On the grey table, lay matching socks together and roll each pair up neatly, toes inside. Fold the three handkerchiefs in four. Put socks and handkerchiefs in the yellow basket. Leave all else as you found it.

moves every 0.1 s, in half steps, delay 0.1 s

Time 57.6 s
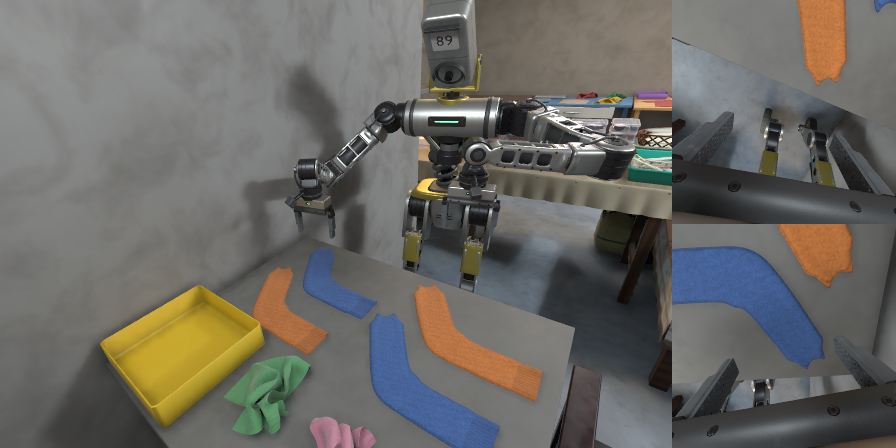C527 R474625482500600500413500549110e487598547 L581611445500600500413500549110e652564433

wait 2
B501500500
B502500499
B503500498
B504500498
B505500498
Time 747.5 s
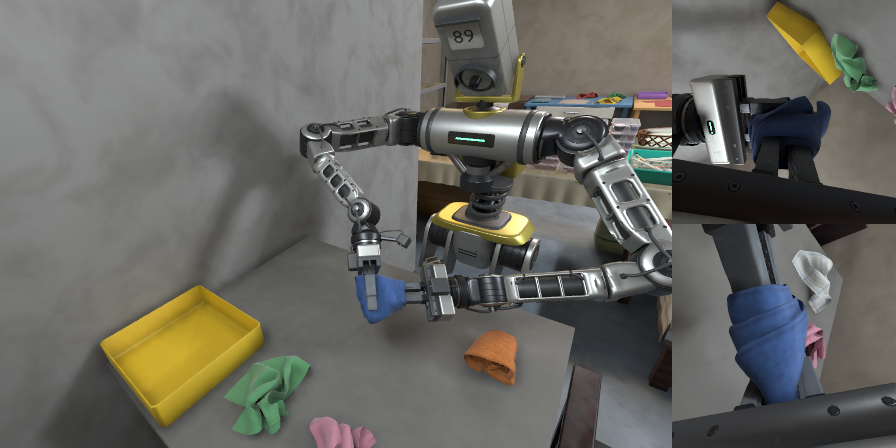C527 R510619381499571429501429429022e482550479 L518613386400497501497552414010e641596370

L496500500
R490500501 L492500499
L492498499
L494498497
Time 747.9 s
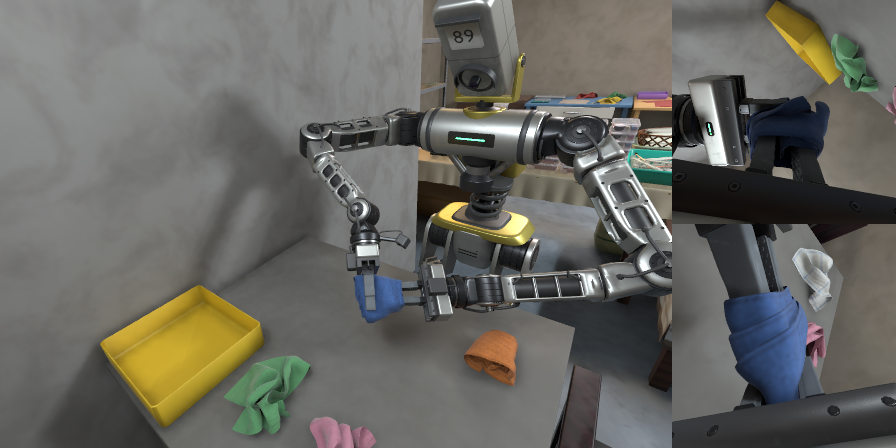C527 R509619381498571429501429429022e482550479 L516613386400497501498552414017e640597371

hold
hold
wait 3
L500500500500500500491
hold
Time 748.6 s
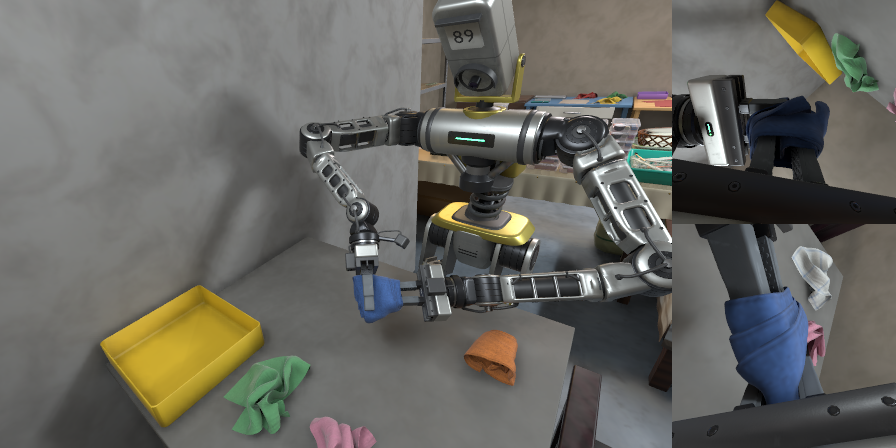C527 R508619381498571429501429429022e482549479 L516613386400497501498552414017e639597371

hold
R500500500500500502506 L500498500
hold
hold
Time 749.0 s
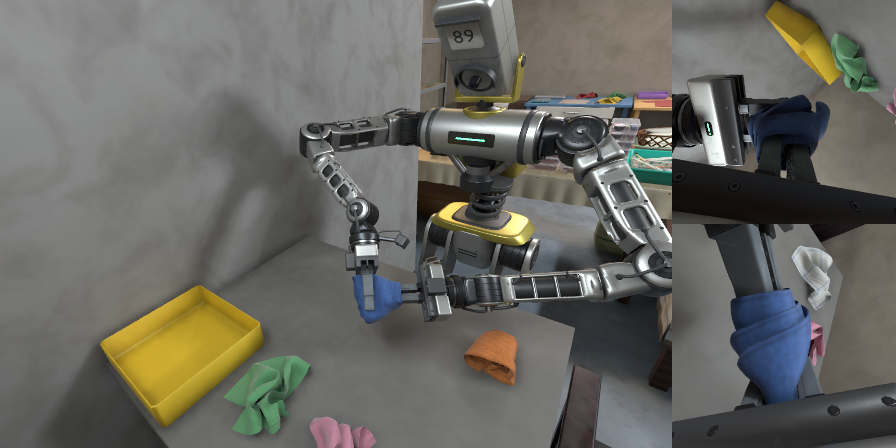C527 R508619381497571429501429429021e482550479 L516613386400497501498552414007e639597371

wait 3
L500500500486500501503
L502500500472500501500
L502500500466498501500e499490492
L502500500468498501500
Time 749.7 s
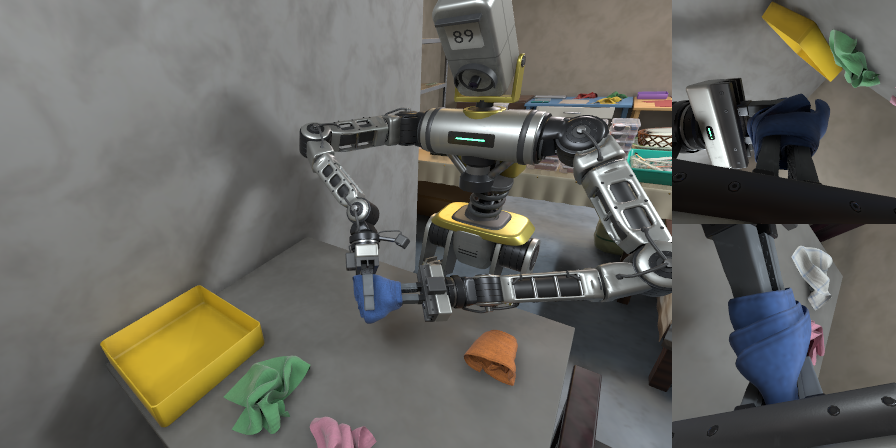C527 R508619381497570429501429430021e482550479 L516613386400497501498543410010e639597370

L502498498468500501500
R500502502502500500500 L504500498468500501500
L506500499474498499500
L508498499482498500500
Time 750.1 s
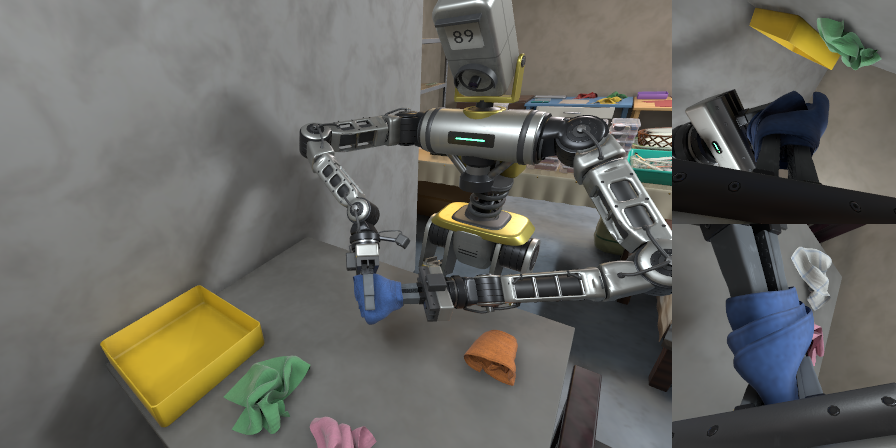C527 R509619381498570429501429430021e482550479 L516613386400497501498520402010e639595369

L510498499486500501500
L512498499486500501500
L514498499486498501500
L514500499486498503500
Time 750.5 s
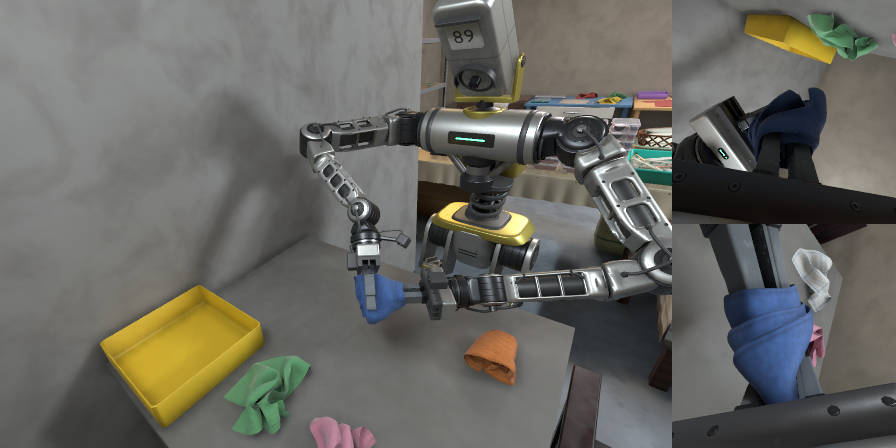C527 R509619381498570429501429430021e482550479 L518613386400498502498508400009e640594369

L514500499486500503500
R494502499500500500506 L512500499486500501500
R496500500500500500500
R498500500500500500506
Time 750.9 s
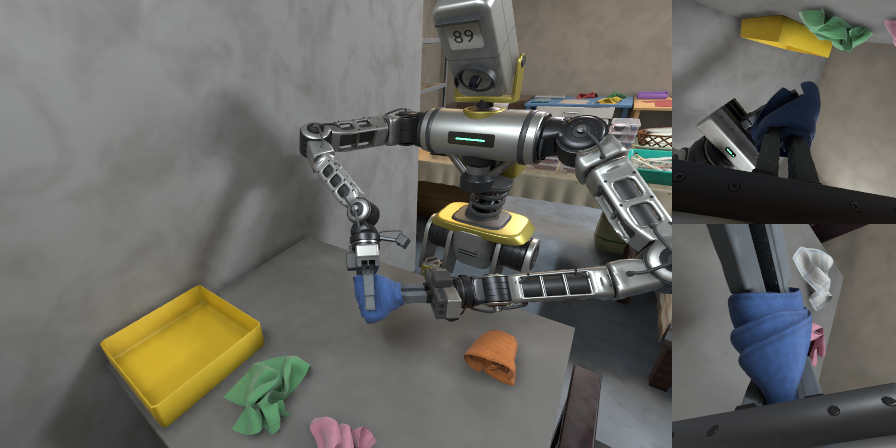C527 R509619381498571429501429429020e482550479 L520613386400497501499497400010e642594369

hold
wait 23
L504500500
L508500499
L514500499
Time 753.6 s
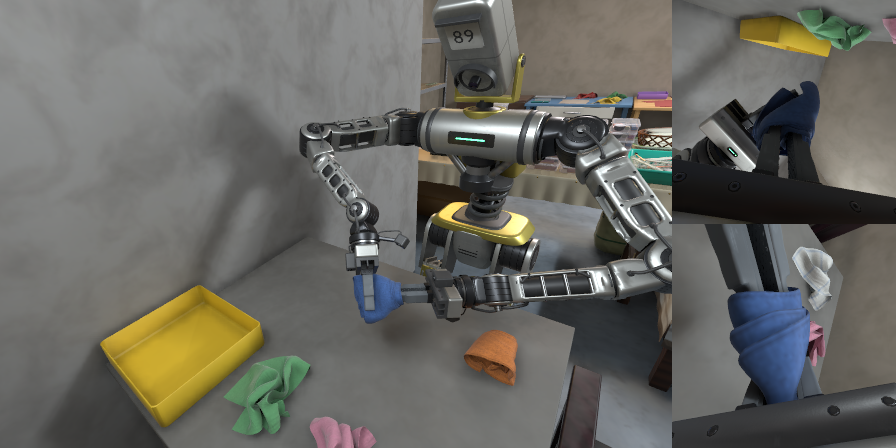C527 R508619381498571429501429429020e482549479 L520613386400497501499497400010e643594369

L520500500
L522500500
L522500500
L520500502
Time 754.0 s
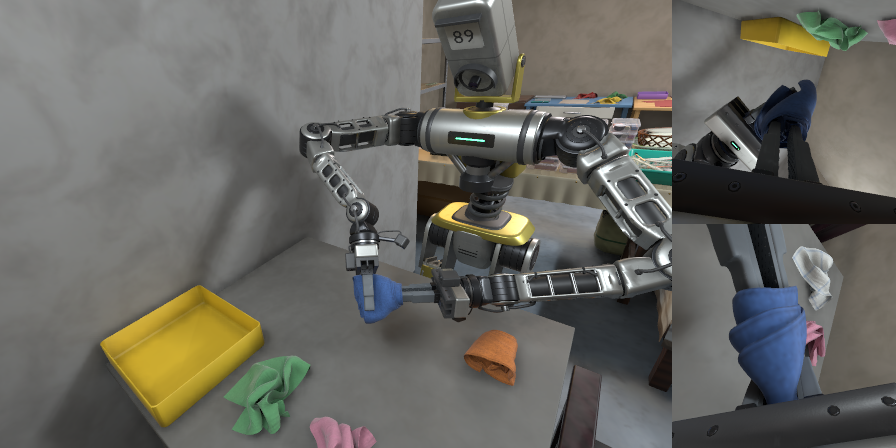C527 R508619381498571429501429429020e482549479 L524613386400497501499497400010e646592369

L520502500
L520502500
L522500500
L522500500
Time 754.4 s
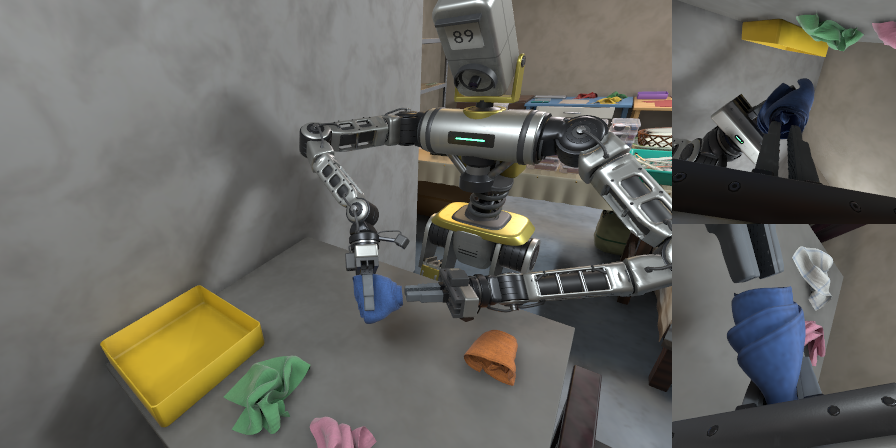C527 R508619381498571429501429429020e482549479 L529613386400497501499497400010e650591369

L520500500
L514500499
L508500499
L504502500
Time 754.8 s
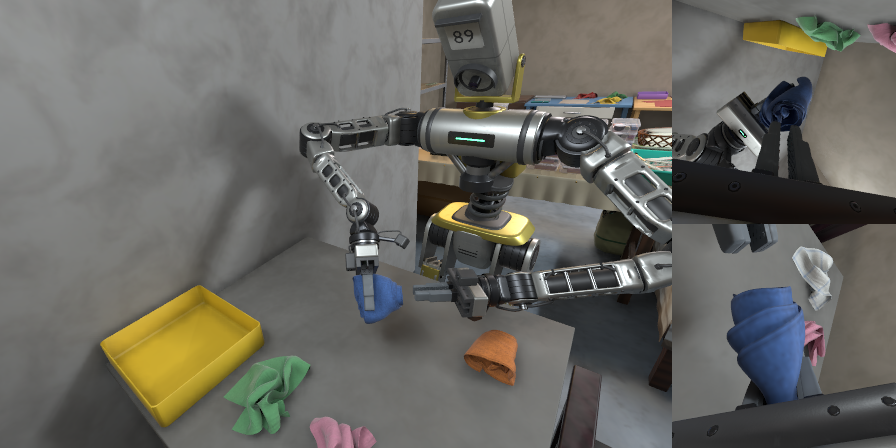C527 R508619381498571429501429429020e482549479 L533613386400497501499497400010e653589369

L502502500
hold
hold
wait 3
R493500505502502500500
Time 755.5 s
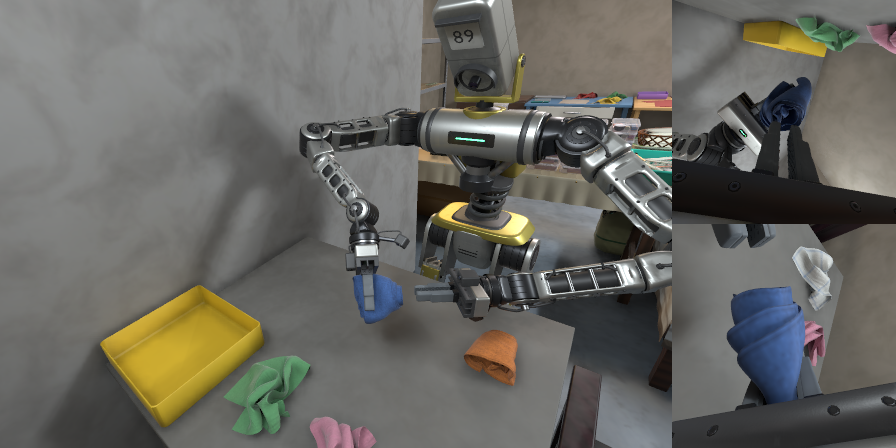C527 R508619381498571429501429429020e482549479 L534614386400497501499497400010e654589369

R483500514
R465500527502504500500
R454502538502508498500
R448504541504510498500
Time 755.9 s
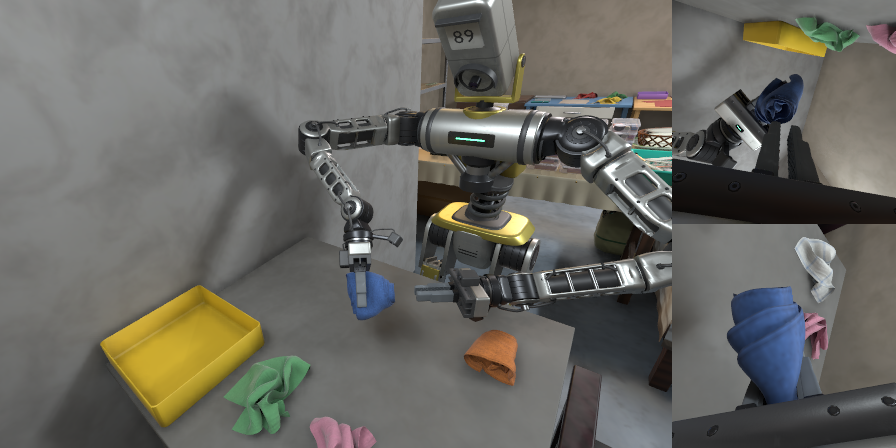C527 R503619385496572430499430428020e481549482 L534614386400497501499497400010e654589369

R446504541504508498500
R448506541504508498500e492484539
R448508539504508498500e495484534
R450508537504508498500
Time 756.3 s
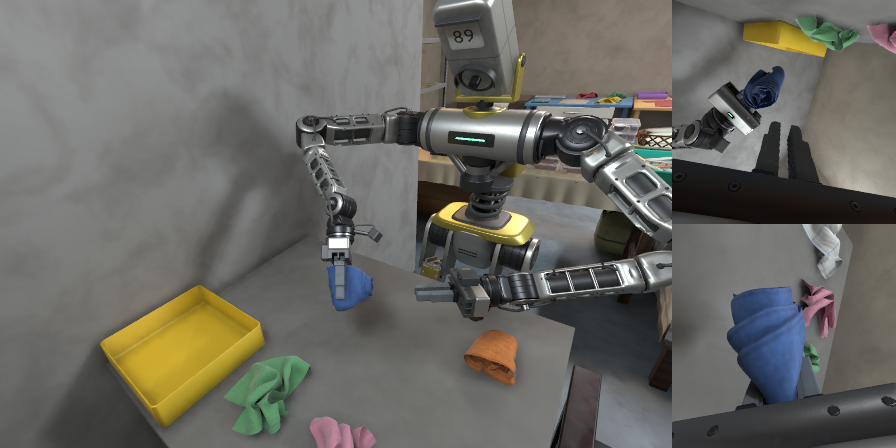C527 R492620394492574433494432427020e478546491 L534613386400497501499497400010e654589369

R450508537504508498500 L500500500
R452510537504508498500e496506538
R450512537504508498500e496512538 Le496496496
R450512537504510498500e496510536
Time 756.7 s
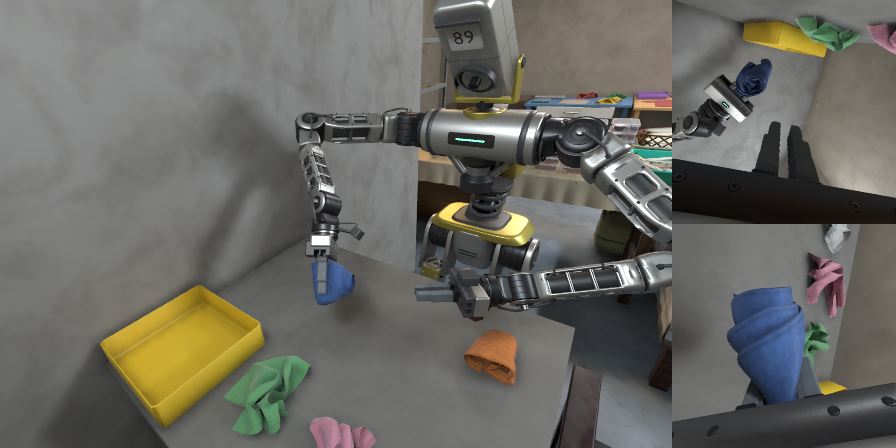C527 R483622401490575435490434425020e478545499 L534614386400497501499497400010e654590369

R452510535504510498500e498510536
R454516536504508498500e499514532
R454514536504508498500
R454514536504508500500
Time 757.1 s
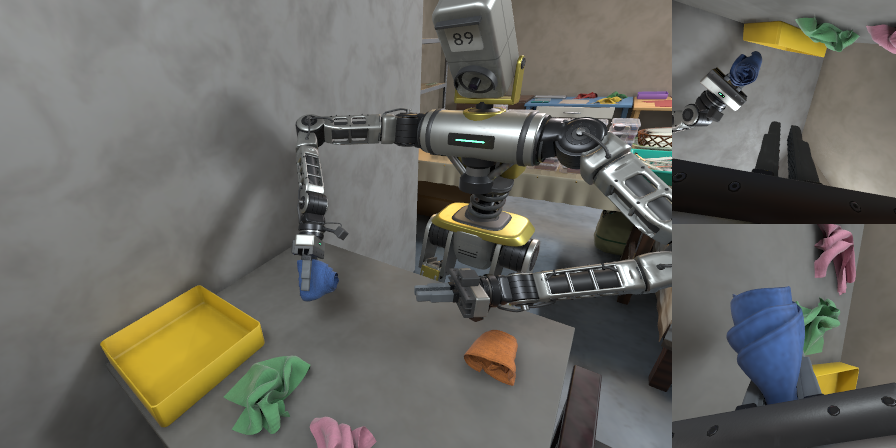C527 R472625408487577438484437424020e477548506 L534614386400497501499497400010e654589368

R456518536504508498500e501514528
R452520533504510498500e501516528
R450524537504510498500
R446526537502510500500
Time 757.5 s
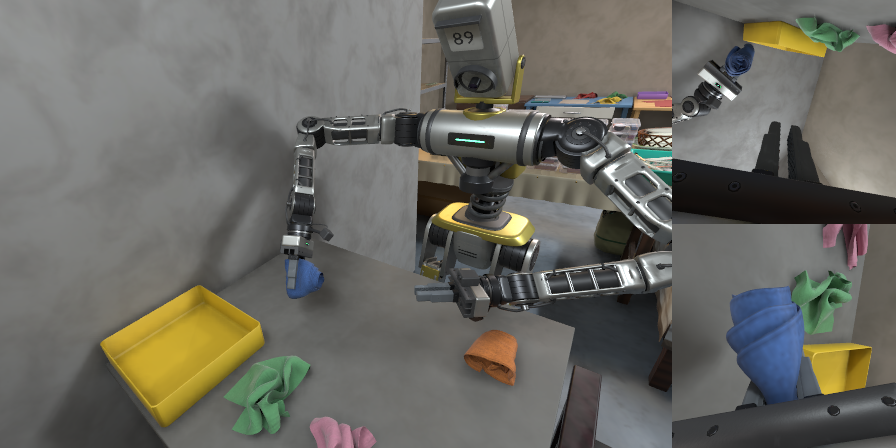C527 R461629417483579441478439424020e477550512 L534613386400497501499497400010e654589368

R448534539502510500500
R450538537502510498500e503526514
R454542534502510498500
R463544527502510500500
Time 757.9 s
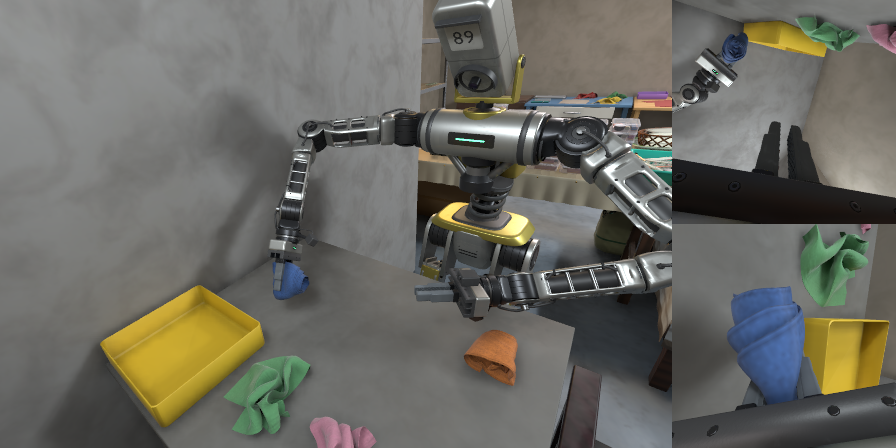C527 R451635424480580444474440424020e478554515 L534614386400497501499497400010e654589368

R472546519502510500500
R485552513502508498500
R493552505
R498540502500502500500
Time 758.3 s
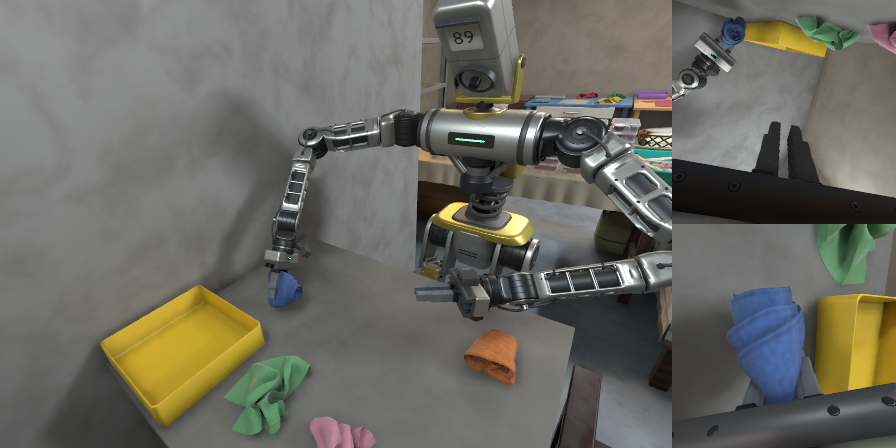C527 R445646429477581446469441425020e478559513 L534614386400497501499497400010e654589368

R498526500
R500512500
hold
hold
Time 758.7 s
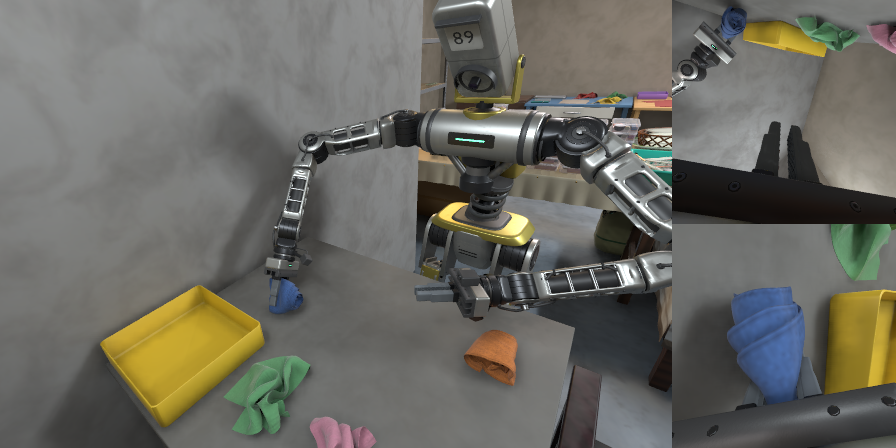C527 R445652429476581446468441426020e478562511 L534614386400497501499497400010e654589368

R500500500
hold
R500500500502502500520
R502502504504502498500
R503502506509500495500
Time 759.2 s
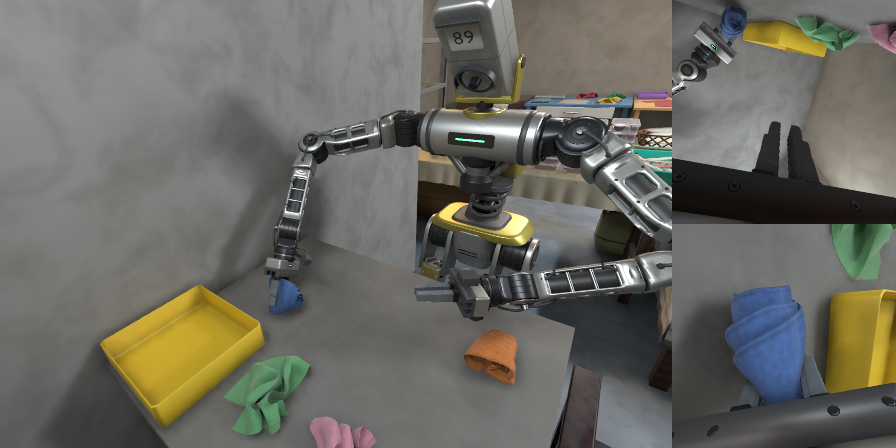C527 R445652429476581447468442425039e478562511 L534614386400497501499497400010e654589368

R501502506511500493500
R501500506511500495500
R502500504
R502500502
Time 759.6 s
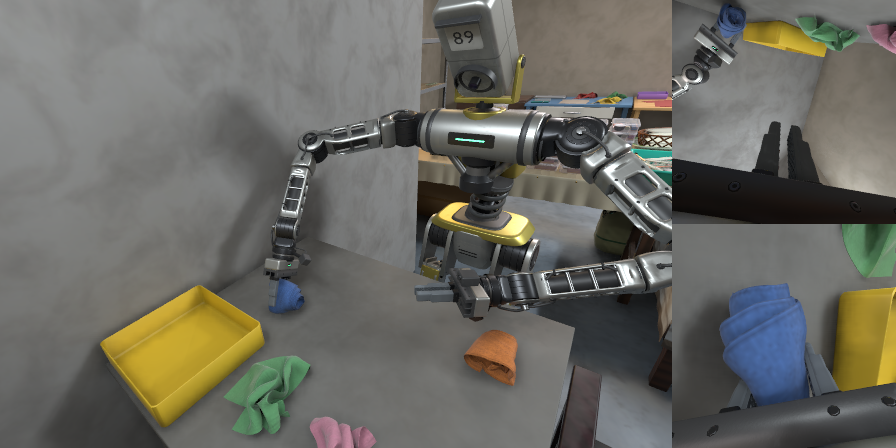C527 R445652430479585452466448422040e478561509 L534614386400497501499497400010e654589368

hold
hold
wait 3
R502500504504500498522
R505498511509500495500
